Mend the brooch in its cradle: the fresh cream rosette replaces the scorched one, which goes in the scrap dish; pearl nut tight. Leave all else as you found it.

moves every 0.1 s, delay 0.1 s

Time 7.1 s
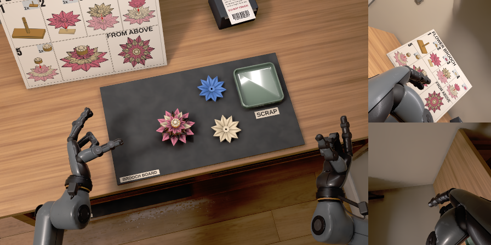C571 R587757334471451582557560556071t517487622i529605624m506544575r487540567e622698249 L451779342570499572571486431096t517513622i529394624m506393625r487460567e420784205

R503502513508507548500e505530500
R503505512509508551500
R503508511510509554500
R500510512512509555500
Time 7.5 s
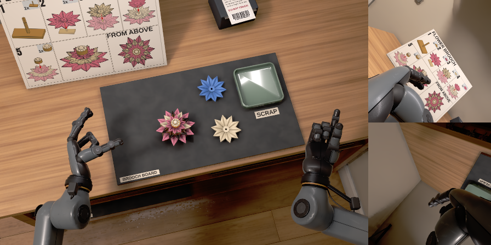C571 R591757340524438575510578562071t517487622i529605624m506544575r487540567e625711250 L451779342570499572571486431096t517513622i529394624m506393625r487460567e420784205

R497513511513510556500
R494515510513510557500
R490515510514511557500e497532501
R487515509514512557500e494532502
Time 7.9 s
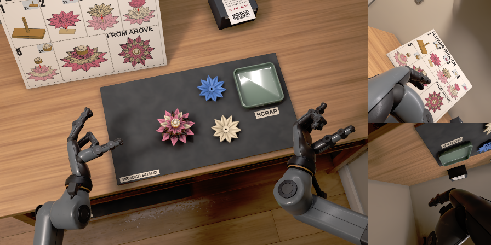C571 R592764344577470556462549578071t517487622i529605624m506544575r487540567e625727250 L451779342570499572571486431096t517513622i529394624m506393625r487460567e420784205

R484515509514513556500e492532502
R482514509514514554500e491530502
R479511510514515553500e489530502
R478509509513516551500e488530502
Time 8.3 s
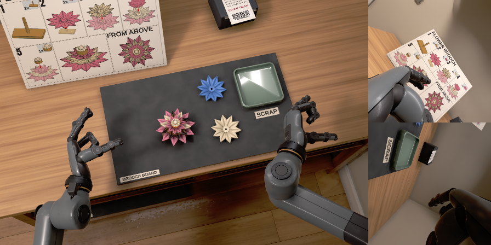C571 R586773348586533539461492592071t517487622i529605624m506544575r487540567e621741251 L451779342570499572571486431096t517513622i529394624m506393625r487460567e420784205

R477507509512516548500e487528502
R477504509511516545500e487526501
R479501508510516542500e486523501
R481500507509515538500e486521501
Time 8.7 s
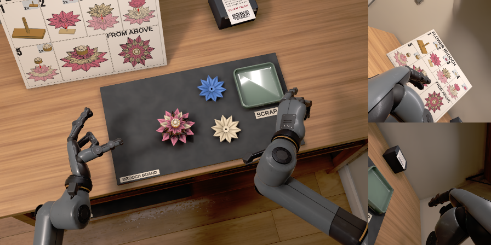C571 R575778352550580533505459591071t517487622i529605624m506544575r487540567e615754252 L451779342570499572571486431096t517513622i529394624m506393625r487460567e420784205

R483498507507515535500e487519501
R485497506506514532500e488516501
R486497505505512528500e489514501
R489497504504511523500e490512501
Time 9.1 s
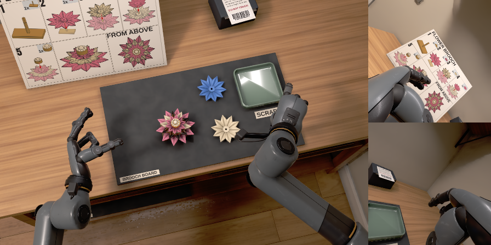C571 R566778355509593537547464580071t517487622i529605624m506544575r487540567e610763252 L451779342570499572571486431096t517513622i529394624m506393625r487460567e420784205

R492497504503509519500e491509501
R494498503502507515500e493507500
R495499502501505510500e495505501
R497499501501503505500
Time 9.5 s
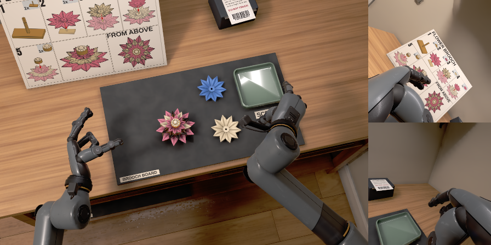C571 R561777357486590541567478570071t517487622i529605624m506544575r487540567e606767253 L451779342570499572571486431096t517513622i529394624m506393625r487460567e420784205

R499499500500501502500
hold
hold
hold
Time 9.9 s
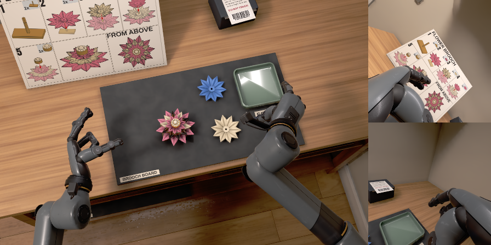C571 R560776357483589542570481569071t517487622i529605624m506544575r487540567e605768253 L451779342570499572571486431096t517513622i529394624m506393625r487460567e420784205

L500499500
L501497500500500497500
L502493501501501493500
L504487503501502488500
L505482504501502482500
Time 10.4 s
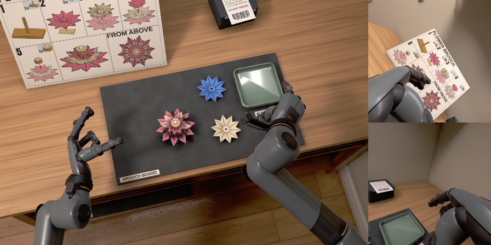C571 R560776357483589542570481569071t517487622i529605624m506544575r487540567e605768253 L452776342570493571569481430096t517513622i529394624m506393625r487460567e419784205

L506477504502502476500
L506472504502503471500
L506470505500505466500
L505467506499507461500
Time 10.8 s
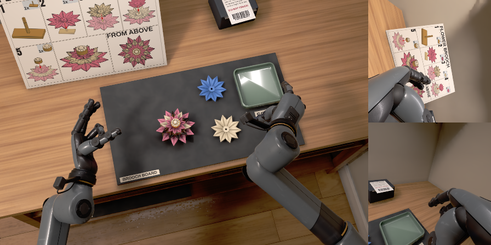C571 R560776357483589542570481569071t517487622i529605624m506544575r487540567e605768253 L454764344565465567553458427096t517513622i529394624m506393625r487460567e419785209

L503467507498508457500e488499517
L501468508497509454500
R500500500 L500470508495510450500
L499475510492512448500e496501519
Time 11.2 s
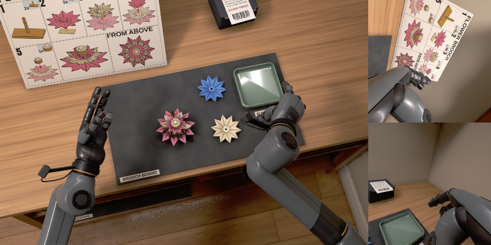C571 R560776357483589542570481569071t517487622i529605624m506544575r487540567e605768253 L454749347538432563503433426096t517513622i529394623m506393625r487460567e414785216

L501479512490513446500e494499521
L502484514487515444500
L505490515484517443500
L509496516481518442500
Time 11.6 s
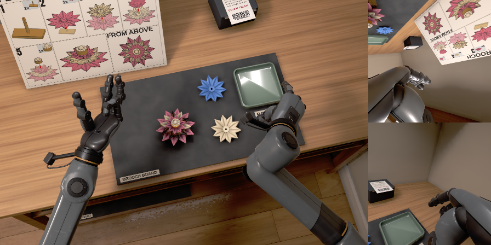C571 R560776357483589542570481569071t517487622i529605624m506544575r487540567e605768253 L453740353492432573434448445096t517513622i529394623m506393625r487460567e412784225

L513501517478518442500e489493525
L518506516475518444500e488492525
L523510514472518445500e490491524
L528513512471517448500e491491524
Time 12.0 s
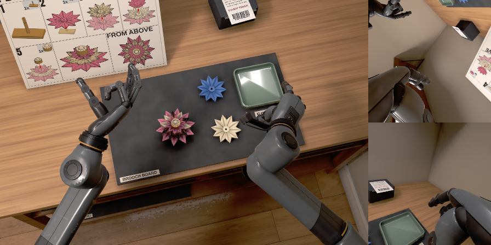C571 R560776357483589542570481569071t517487622i529605624m506544575r487540567e605768253 L460743361476481595403511477096t517513622i529394623m506393625r487460567e409782236

L530514511470515453500
L530517510469511460500
L528520509469507469500
L527524507469505478500
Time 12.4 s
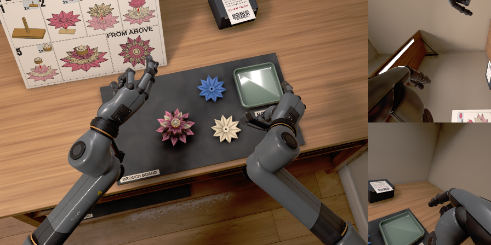C571 R560776357483589542570481569071t517487622i529605624m506544575r487540567e605768253 L473753366500537593424561476096t517513622i529394623m506393625r487460567e406778247

L526527504470504486500e496486527
L525529501472504491500e499487524
L525528496474504495500e499487523
L522527491475503498500
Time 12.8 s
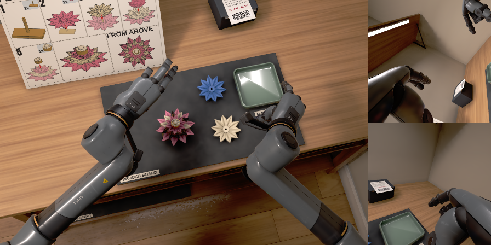C571 R560776357483589542570481569071t517487622i529605624m506544575r487540567e605768253 L485766367516572568435559452096t517513622i529394623m506393625r487460567e405773258

L519525488477503499500
L516522486479503500500
L513520486481503502500
L511516486484503502500
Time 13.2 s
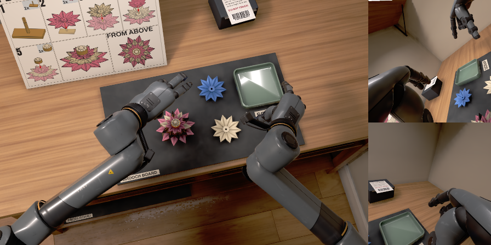C571 R560776357483589542570481569071t517487622i529605624m506544575r487540567e605768253 L494778360518590539433541438096t517513622i529394623m506393625r487460567e405768266

L509512487487503502500e499490511
L506509490490502501500e498490509
L503507493493501501500
L501503496496501501500
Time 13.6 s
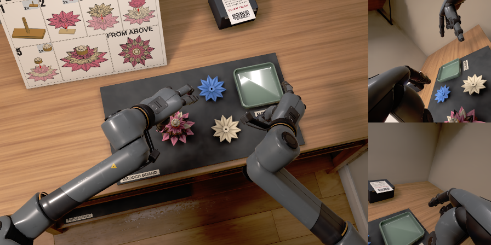C571 R560776357483589542570481569071t517487622i529605624m506544575r487540567e605768253 L497784354517596522430527434096t517513622i529394623m506393625r487460567e405764271

L501501498
hold
hold
hold
L500505500497500502500t500495501i500504501m500505500
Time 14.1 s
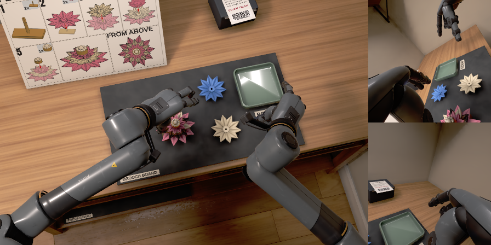C571 R560776357483589542570481569071t517487622i529605624m506544575r487540567e605768253 L497784354516597519429525434096t517513622i529394623m506393625r487460567e405763272

L500511500495500504500t500490502i499510501m500511500
L500518501493500506500t500487502i499511501m500512500
L499521501491500507500t500488501i499512500m500512500
L499517501492500506500i499511500m500512500
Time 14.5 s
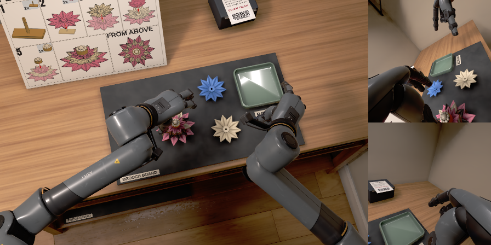C571 R560776357483589542570481569071t517487622i529605624m506544575r487540567e605768253 L497789353511599512428516432086t517505623i528403625m506403625r487460567e407762274

L500513501494502505500i499512500m500512500
L500506501497510503500i499512500m500512500
L500502500499522501500t500498498i499512500m500512500
L499502500500535500500t500492499i499512500m500512500
